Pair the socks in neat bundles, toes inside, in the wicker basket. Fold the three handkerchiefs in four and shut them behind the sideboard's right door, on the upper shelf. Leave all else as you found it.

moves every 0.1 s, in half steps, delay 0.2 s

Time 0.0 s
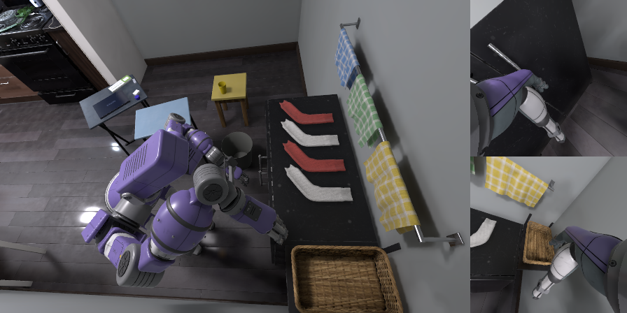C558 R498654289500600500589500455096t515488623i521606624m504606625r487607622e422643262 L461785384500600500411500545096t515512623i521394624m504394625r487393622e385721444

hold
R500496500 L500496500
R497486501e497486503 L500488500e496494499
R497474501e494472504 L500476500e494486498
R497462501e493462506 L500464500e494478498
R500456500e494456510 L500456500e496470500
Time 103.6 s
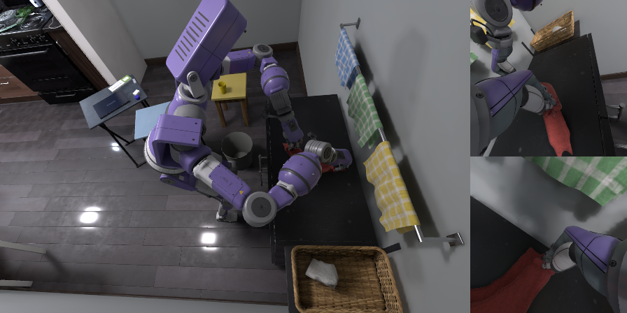C558 R575716364502599513600497508000t515540625i521551626m505549625r487547621e496665302 L533716389500600500451500587000t513452623i522448626m503450626r487453622e507666485

R512528520 L512528520
R511528517e512508520 L510528519
R509528514e511506517 L511528517
R508530512 L508530512
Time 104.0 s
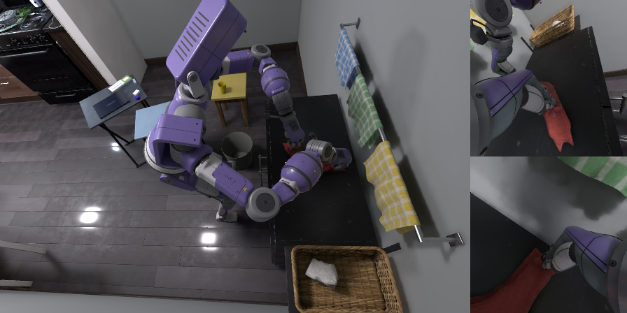C558 R577722368502599513600497508000t515540625i521551626m505549625r487547621e498668307 L536722394500600500451500587000t513452623i522448626m503450626r487453622e505668487

R506532511 L505532508
R505532508 L505534508e497508501
R504532506 L504532506
R503530503 L503526503
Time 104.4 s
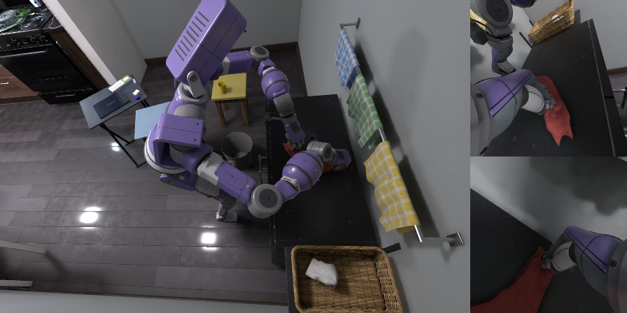C558 R579730371502599513600497509000t515540625i521551626m505549625r487547621e500671310 L537730396500600500451500587000t513452623i522448626m503450626r487453622e504670488

R501520503 L501522503
R499512502
R500504500t506542475
hold
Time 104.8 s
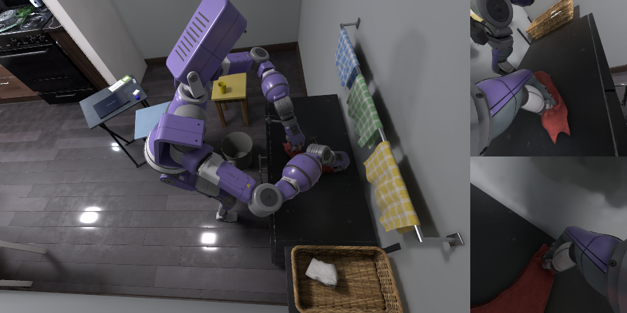C558 R579733371502599513600496508000t515540625i521551626m505549625r487547621e500673311 L537733396500600500451500587000t513452623i522448626m503450626r487453622e503672488

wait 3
R502502501t506541476i497474486m501489493r500501500 L501504503t507466479i496524487m502513492r500499500
Rt503524488i498488494m500500497r499509501 Lt504484491i498510495m501501497r499491501
R501502503t501495499i500510500m500517501r499521502 L501504503t502514501i499489500m500487500r499480502
R503500503t501477500i500520500m501522501r499521501 Lt502528502i500479500m500478500r499474501
Rt502474501i501520500m501518500r501513499 L501502503t502532503i499480499m500479500r501483499
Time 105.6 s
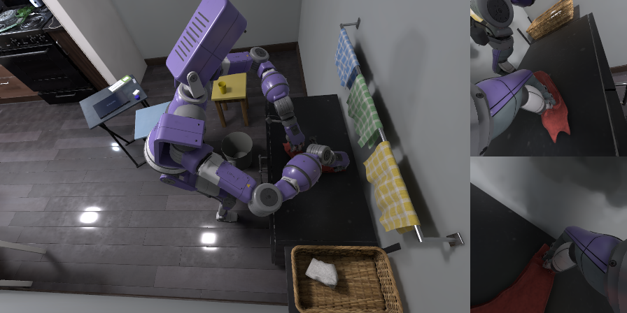C558 R579733371502599513600497508000t514542624i520553626m503551624r487552622e500673312 L538733397501600500451500587000t514451622i523446626m504448626r487448622e503672488

Ri500516499m502517499r501511498 L501502503t500525501i498479498m501480499r502491498
R504502501t500490500i500506500m502512500r501507499 L500502504t499510500i497485498m501485499r501494499
R506500500i500502500m500503501 L498500506i498490499m501489499
R506500500m499497501 L498500506t500499500r500498500
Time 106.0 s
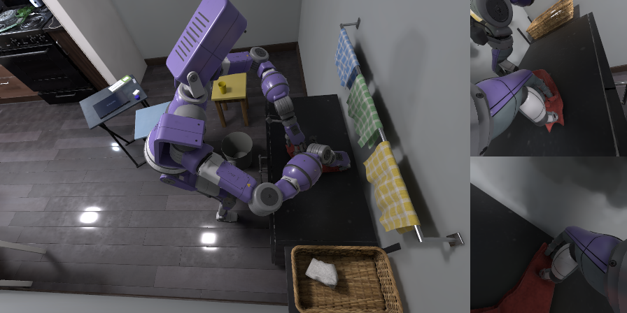C558 R580733372502599513600497508041t515518624i521574625m504575624r487573621e500673312 L538733397500600500451500587046t515483624i521422624m504423625r488426622e503672489

R506500500t500502500i500499500m499501501r500498500 L498500506i499500500m501499500
R507500498t500510499i500496499m500502500r500496500 L496500505i500502501m501502501
R507500498t501516498i500493499m500500499 L496500505i500504501m500503501
R506502500t501519496i500491498m500497499 L498500506i501505501m500504501
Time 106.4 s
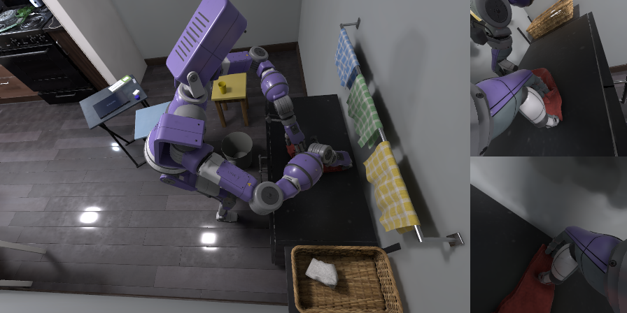C558 R581733372502599513600497508042t515519624i521573625m504578625r488573621e501673313 L537733399500600500451500587052t515483624i520416624m505416624r488423622e502672490

R506500500t501512498i500494499r500499500 L498502506i501505501m500504501
R506500500t500503500i500498500m500498500r500497500 L498502506i501504500m500504500
R506500500t500497502r500497500 L498500506i500504500m500503500
R506500500t499496502i500501501m500498501r500497500 L497500507m499503500
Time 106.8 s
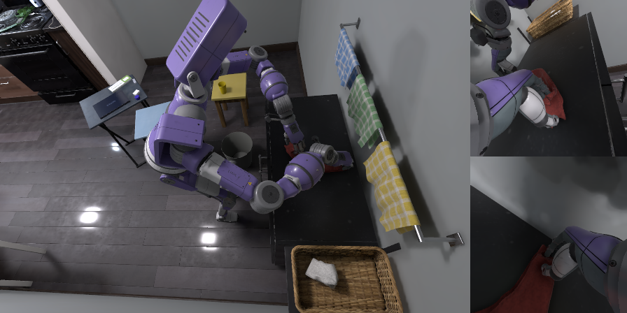C558 R583733372502599513600497508020t516535621i521565624m504575624r488571621e501673314 L536733400500600500451501587047t515483624i521421625m505420625r488423622e501672491

R506500500t499496501r500497500 L495502507
R507500498 L496502505i500502500
R507500498m500499500r500497500 L496500505
R506500500 L498500506
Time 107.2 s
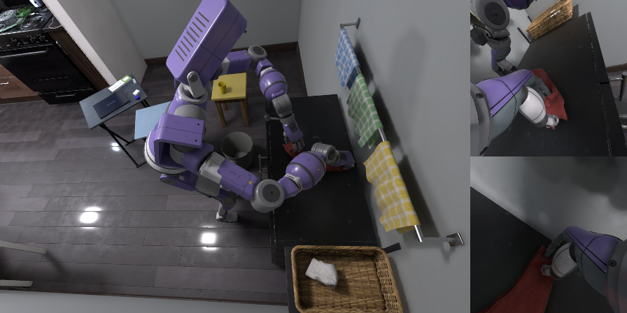C558 R584733372502599513600497508025t515530623i521566625m504573625r488566621e502673315 L536733401500600500451500587044t515483624i521424625m504424625r488423622e500671492

R504500500t500499501 L498502506
R503500499 Li501500500
hold
hold
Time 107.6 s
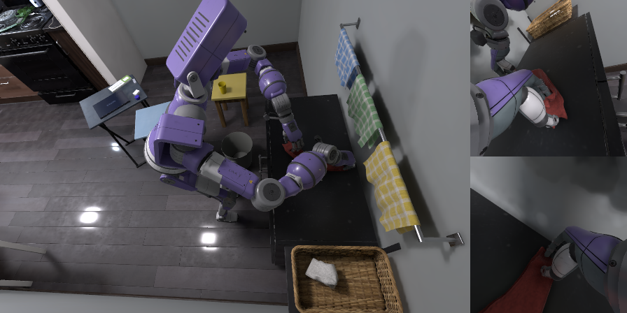C558 R585733372502599513600497508026t515528624i521566625m504572625r488564621e502673316 L535733402500600500451500587044t515483624i521424625m504424625r488423622e500671493

R500486500 L499486502
R500472500 L499472502i500499500
R500466500e505478493 L500466500m500499500
R500470500t500492500i500507500r500509500 L501468498
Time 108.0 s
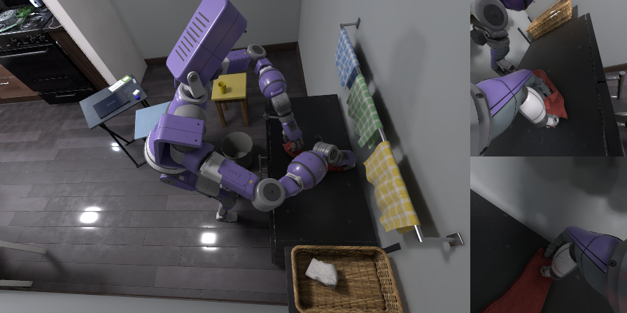C558 R585730372502599513600496508026t515528624i521566625m504572625r488564621e502672315 L535730402500600500451500587044t515483624i522424625m504424625r488423622e500670494

R500480500t500491500i500508500m500502500r500511500 L501480498
hold
hold
hold
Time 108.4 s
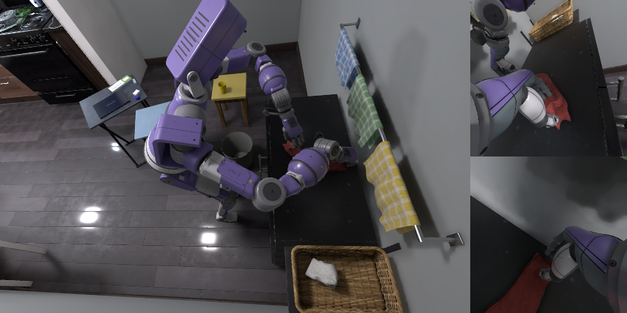C558 R585726372502599513600497508039t515520624i521574625m504574625r488575621e503669314 L535726402500600500451500587045t515483624i521423625m504423625r488423622e500668494

R491492490497500501500t500503500i500498500m500497500r500498500 L501502498t500502500i500498500m500499500r500498500
R483482478496500500500t500505499i500499500m500499499r500496500 L500504494
R474474466491498501500t501516497i500493499m500496499 L499506491r500499500
R468468460490496503500t500501500i500497500m500498500 L498506489
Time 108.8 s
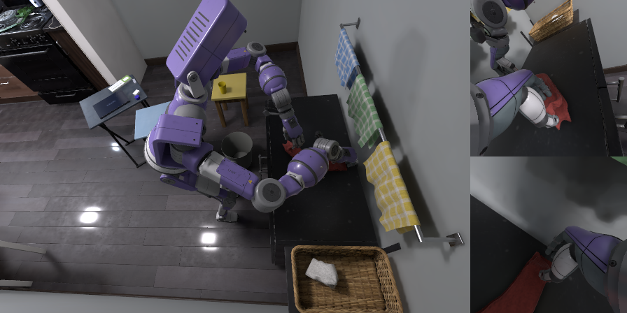C558 R583724369502599511600497508035t515522624i521573625m504572625r488573621e502668312 L535726402500600500451500587047t515484624i521422625m504422625r488421622e501668493

R464466456489496502500t500507499i500496500m500497500 L499508491
R464470454489498502500t499493502i500501501m500500501 L500510494
R467474453490498503500 L500510496
R468474451493496502500t500494501 L499510497
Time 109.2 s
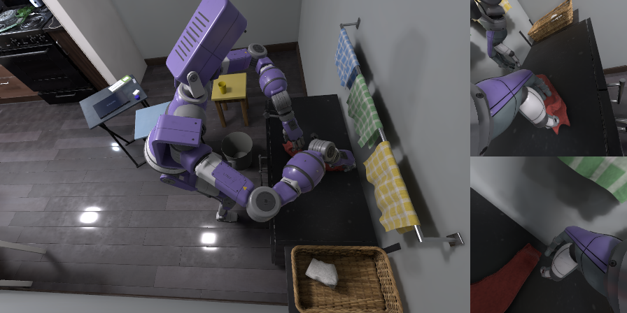C558 R575717358501600502599499511028t515527624i521569625m504570625r488571621e497664303 L535728400500600500451500587048t515485624i521421625m504422625r488421622e501670492

R466476448496494500500t500498500e463476458 L500510500
R465478446499494502500 L500512500
R467480446499494502500 L500512500
R467482446499494502500 L499514502
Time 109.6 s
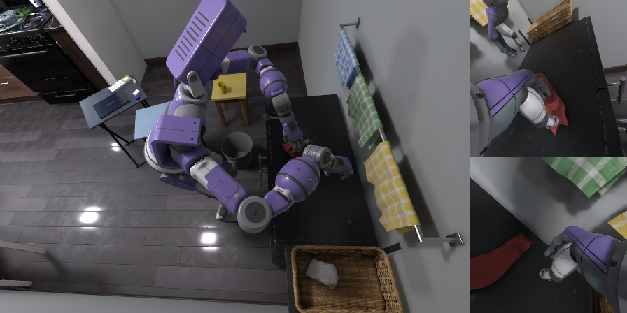C558 R569712348501600500599499514032t515523625i521570625m504571626r488571621e489659293 L535730399500600500451500587048t515485624i521421625m504422625r488421622e501671491

R467484446500492500500 L500514500
R468484445500492500500 L500514500
R473488453 L500510500
R481492467502496501500 L500508500
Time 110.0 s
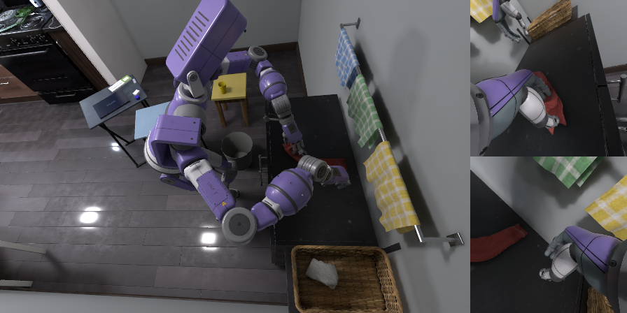C558 R561708335501600499598499520032t515523625i521570625m504571626r488571621e478656285 L535733399500600500451500587047t515485624i521422625m504422625r488421622e501672491

R490498481 L499508502i499500500
Lm500499501
Lm501498501
hold
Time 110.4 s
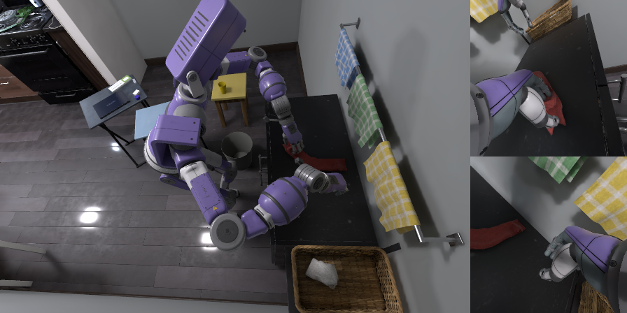C558 R560707331501600500598499522032t515523625i521570625m504571626r488571621e474655282 L535734399501600499451501587047t515485624i521422625m504423625r488421622e500673491

Lt500499500i500501501m500500501r500501500
L500508500t500495500i500505500m500504500r500505500
L501508498m500505500r500505500
L501508498t500495500i500505500m500505500r500505500
L501508498t500496500i500505500m500504500r500506500
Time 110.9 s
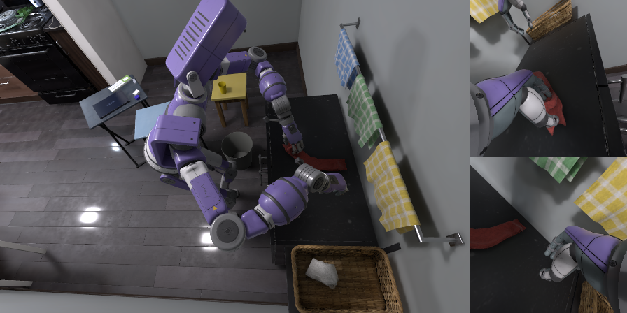C558 R560707331501600500598499522032t515523625i521570625m504571626r488571621e474655282 L535734399501600499451502587041t515481624i521425625m504426625r488425622e501673491

L501508498t500496500m500504500r500506500
L503508499t500496500i500505500m500504500r500506500
L503508499t500495500i500505500m500504501r500506500
L501508498t500495500i500505500m500504501r500506500
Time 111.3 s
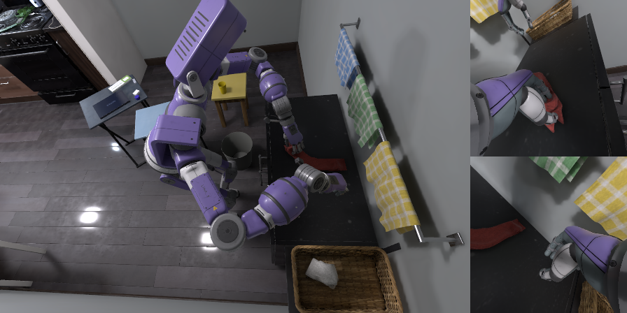C558 R560707331501600500598499522032t515523625i521570625m504571626r488571621e474655282 L536734398501600499451502587030t515476625i521430625m504431625r488433622e501673490

L501508498t500495500i500505500m500504500r500506500
L501508498t500495500i500505500m500505500r500506500
L501508498t500495500i500505500m500505500r500506500
L501508498t500495500i500505500m500504500r500506500
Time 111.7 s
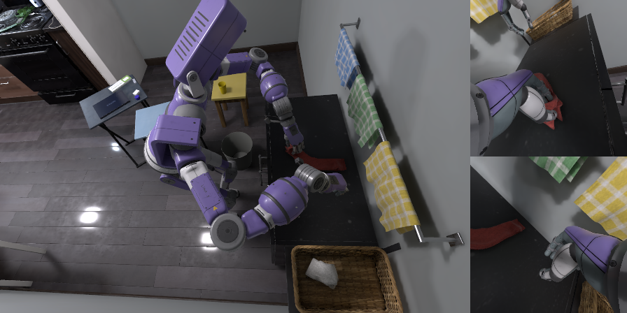C558 R560707331501600500598499522032t515523625i521570625m504571626r488571621e474655282 L536733397501600499451501587020t515471625i521435625m504436625r488440622e502673489

L503508499t500495500i500505500m500504500r500506500
L503508499t500495499i500505500m500504500r500506500
L501508498t500494499i500505500m500504500r500506499
L501508498t500495500i500505500m500504501r500506499
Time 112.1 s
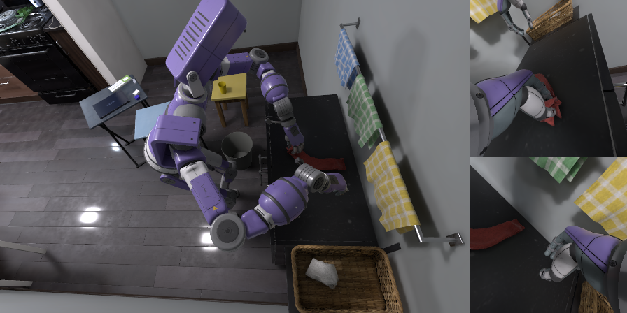C558 R560707331501600500598499522032t515523625i521570625m504571626r488571621e474655282 L537733396501600499451501587009t515465625i521441625m504442625r488448622e502673488

L501508498i500505500m500504500
L501508498t500495500i500506500m500505500
L501508498t500492499i500506499m500505500
Lt501495499i500507499m500505500
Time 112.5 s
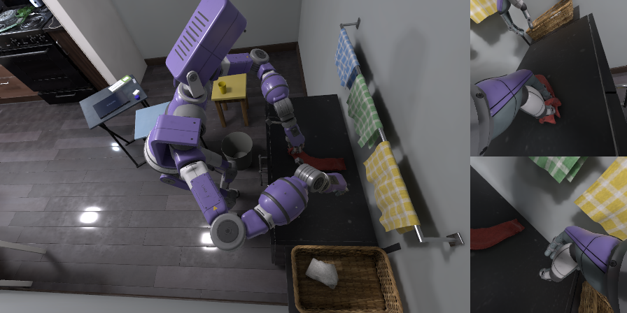C558 R560707331501600500598499522032t515523625i521570625m504571626r488571621e474655282 L538733395501600499451501587002t514464626i521446626m504447625r488453621e503673487

Lt501496499i500502500m500506500
Lt502483495i499508497m500503498
Lt504467486i498516492m501507495
Lt506454475i498524487m501511493
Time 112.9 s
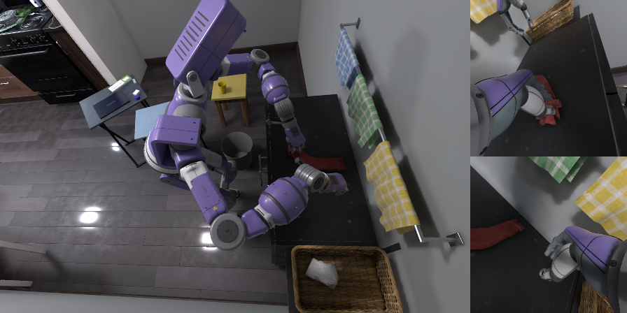C558 R560707331501600500598499522032t515523625i521570625m504571626r488571621e474655282 L538733395501600499451501587000t514465626i521448626m504450626r488453621e503673487

Lt507453474i497526487m501513493
hold
hold
L502500501501498503500e505492498
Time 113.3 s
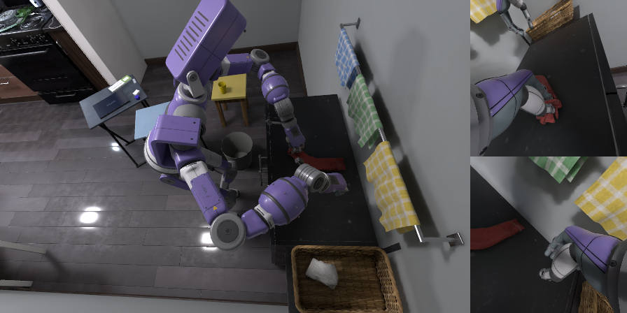C558 R559707331501600500598499522032t515523625i521570625m504571626r488571621e474655282 L537733395501600499451501587000t515462626i521448626m504450625r488453621e503673487

L505488498501496503500i497527486
L509478493500494500500t506455474
L511468487501492498500
L517468483500488500500
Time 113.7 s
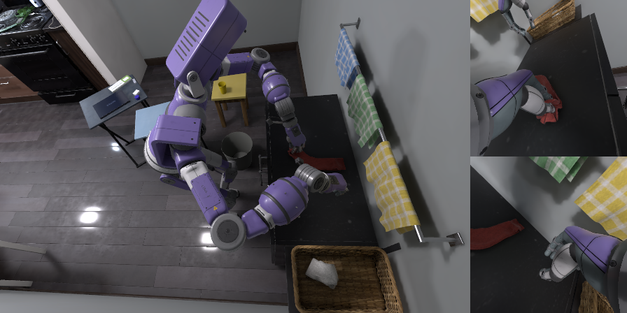C558 R560707331501600500598499522032t515523625i521570625m504571626r488571621e474655282 L538731394500600500449500586000t515461625i522447626m505449625r488453621e504672486

L523472479500484500500
L526480478500484500500
L526482476500484500500
L528484477500482500500
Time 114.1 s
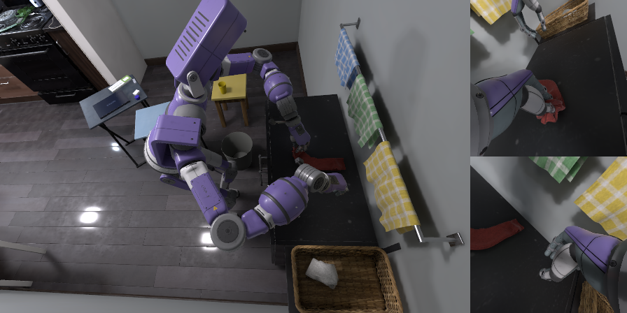C558 R560707331501600500598499522032t515523625i521570625m504571626r488571621e474655282 L544725389500600500439500579000t515461625i522447626m505449626r488453621e507670482

L527488474500482500500
L524492477501484498500
L519496484501488498500
L510498491
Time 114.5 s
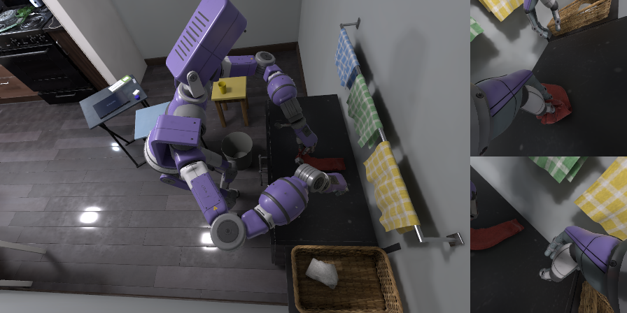C558 R560707331501600500598499522032t515523625i521570625m504571626r488571621e474655282 L549722385500600500430500572000t515461625i522447626m505449626r488453621e510671475

hold
hold
hold
hold
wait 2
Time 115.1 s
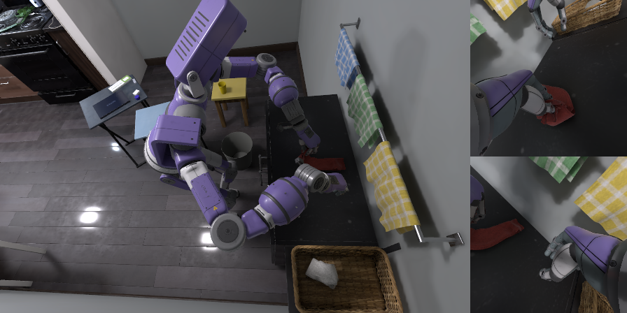C558 R560707331501600500598499522032t515523625i521570625m504571626r488571621e474655282 L550722384500600500429500570000t515461625i522447626m505449626r488453621e511671473

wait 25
L507500494500494500500
L514500486500488500500
L519502478500484500500
L523504473500480500500e511500461
L526504472500480500500
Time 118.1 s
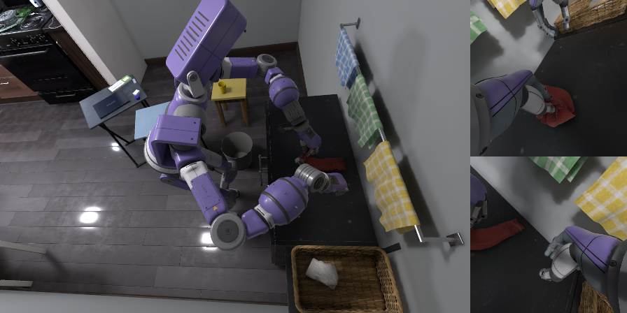C558 R560707331501600500598499522032t515523625i521570625m504571626r488571621e474655282 L552722382500600500425500566000t515461625i522447626m505449626r488453621e512671469

L527506474500480500500
L528512477500482500500
L528518477500484500500
L524522483501486498500
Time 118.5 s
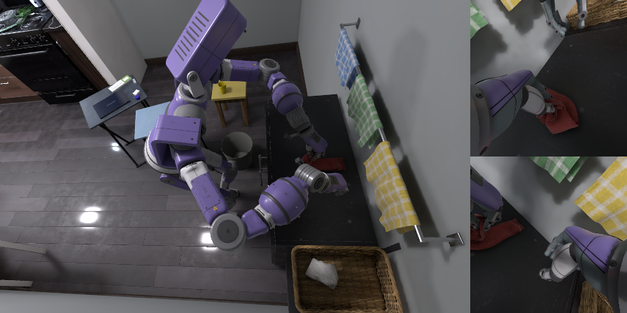C558 R560707331501600500598499522032t515523625i521570625m504571626r488571621e474655282 L558723376500600500416500554000t515461625i522447626m505449626r488453621e514672460

L517526489501488498500
L510528495500492500500
L503524497
L502514501
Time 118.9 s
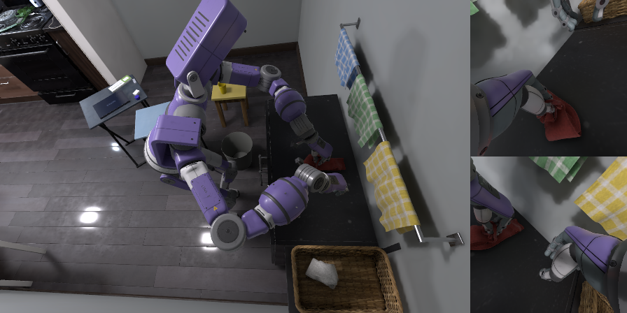C558 R560707331501600500598499522032t515523625i521570625m504571626r488571621e474655282 L563729373500600500411499545000t515460625i522447626m505449626r488453621e514675454

hold
L500502500
hold
L500502500500498500500
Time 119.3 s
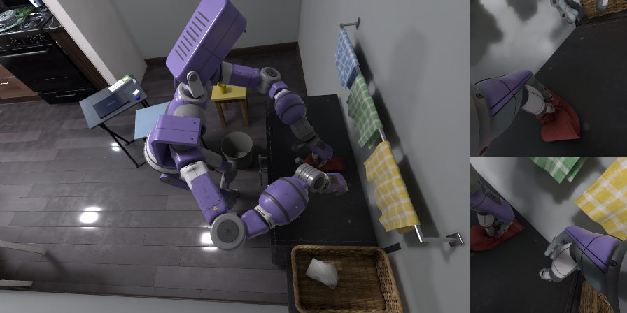C558 R560707331501600500598499522032t515523625i521570625m504571626r488571621e474655282 L563731373500600500411500545000t515460625i522447626m505449626r488453621e513676454

Lt506460478i497523488m500511493r500497501
Lt503481490i498507495m499499497r499491501
Lt501507499i499488500m499487500r499481501
Lt501518500i500484500m500487500r500480500
Lt501521500i500484499m501483500
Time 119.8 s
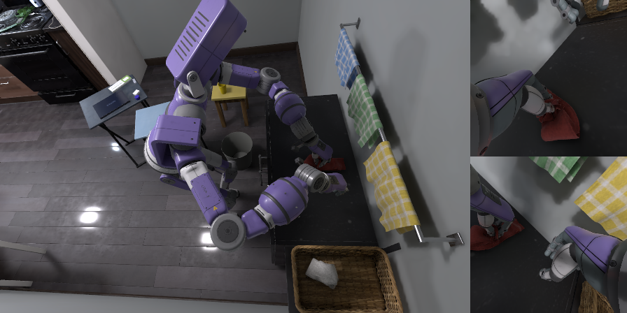C558 R560707331501600500598499522032t515523625i521570625m504571626r488571621e474655282 L563731373500600500410500544000t514459624i521445626m504446625r487447622e513676454

Lt500518500i500491499m500491500r501493499
Lt500511499i500498499
Lt500504500i500501500r500499500
Lt500497500m500501500
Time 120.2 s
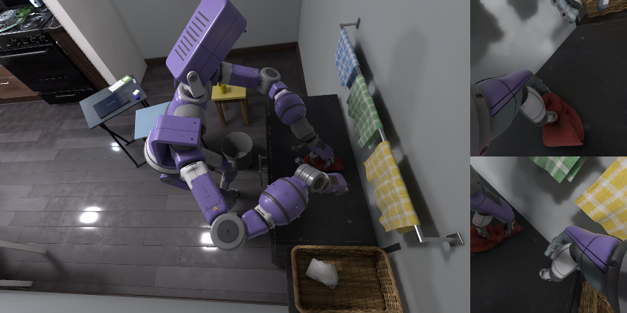C558 R560707331501600500598499522032t515523625i521570625m504571626r488571621e474655282 L563731373500600500410500544037t515481624i521429625m504429625r488429621e513676454

Lt500495501
hold
Lt500497500
hold
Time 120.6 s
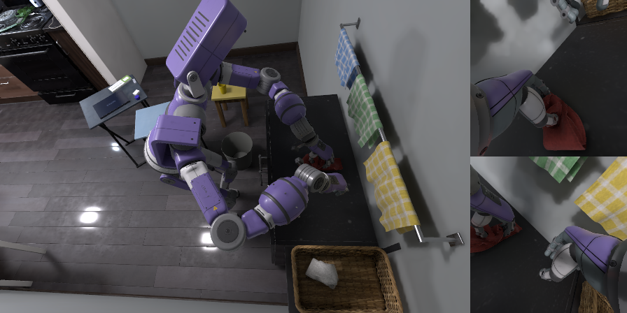C558 R560707331501600500598499522032t515523625i521570625m504571626r488571621e474655282 L563731373500600500410500544034t515479624i521430625m504430625r487429622e513676454

L503500499t500498500
L503500497
L503500497
L505500498
hold
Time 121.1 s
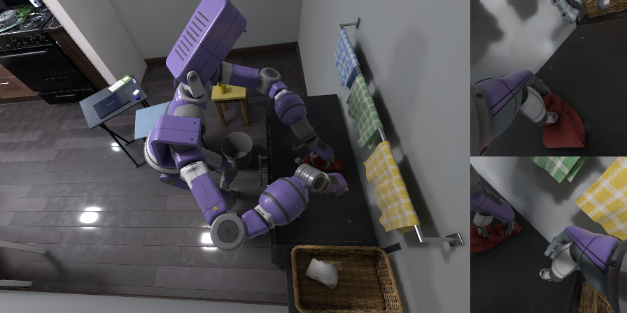C558 R560707331501600500598499522032t515523625i521570625m504571626r488571621e474655282 L564731373500600500410500544032t515477624i521430625m504430625r487429622e513676453

L503498499
L503498499
L503500497
L503500497
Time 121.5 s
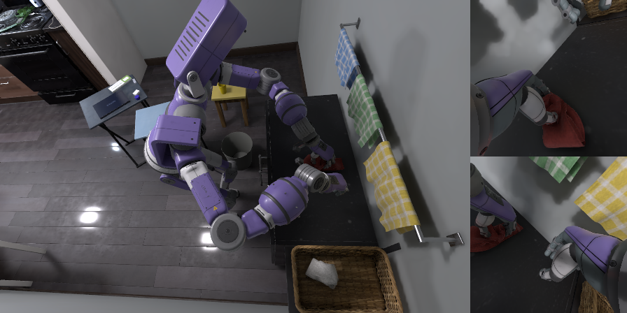C558 R560707331501600500598499522032t515523625i521570625m504571626r488571621e474655282 L565731372500600500410500544031t515476624i521430625m504430625r487429622e513676453

L505498498
hold
L503500499
L503500499
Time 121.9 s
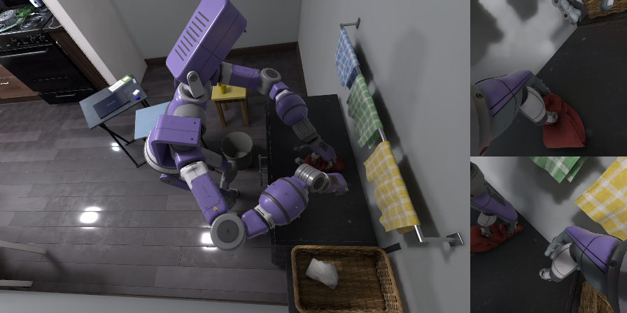C558 R560707331501600500598499522032t515523625i521570625m504571626r488571621e474655282 L565731372500600500410500544031t515476624i521430625m504430625r487429622e513675452

L503500499
hold
hold
L500496500
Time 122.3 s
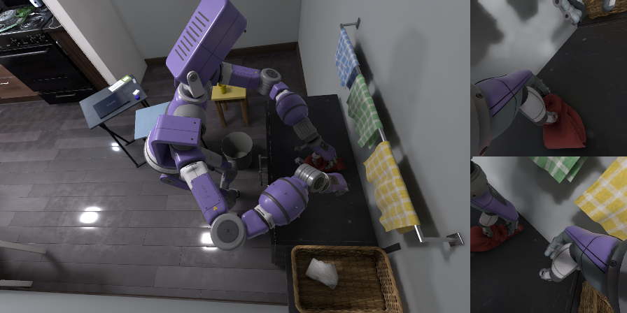C558 R560707331501600500598499522032t515523625i521570625m504571626r488571621e474655282 L566731372500600500410500544031t515476624i521430625m504430625r487429622e514675452

L500482500
L502464501e509478505
L499446502e512468509
L497436507t500501500e511468515
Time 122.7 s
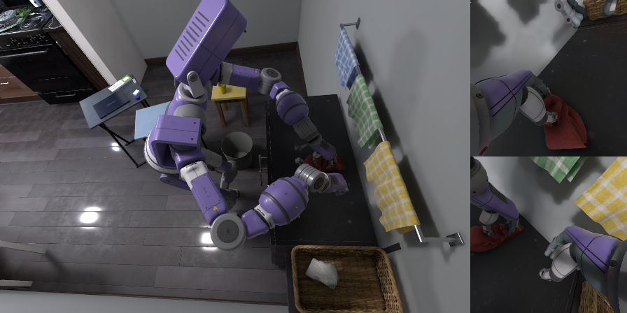C558 R560707331501600500598499522032t515523625i521570625m504571626r488571621e474655282 L566725372500600500410500544031t515476624i521430625m504430625r487429622e514673452

L493436519e507472526
L490450532500502500500e503478537
L488466542e499484547
L486480546500502500500
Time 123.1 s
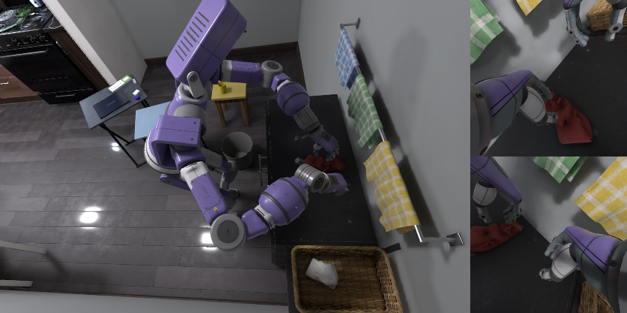C558 R560707331501600500598499522032t515523625i521570625m504571626r488571621e474655282 L564714376500600500410500544032t515477624i521430625m504430625r487429622e516667458

L487486551500504500500
L488488553
L488490560501504503500
L486492563
